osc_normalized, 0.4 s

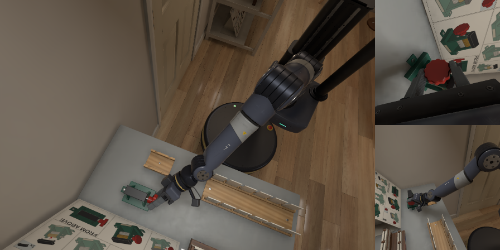R 774 -189 75, 76 -34 -55, 62 16 76, 49. Camera 782 -118 859, -38 -17 -91, -57 82 9

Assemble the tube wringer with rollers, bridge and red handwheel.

[-0.012, 0.046, 0.000, 0.004, 0.005, 0.005, 0.29]
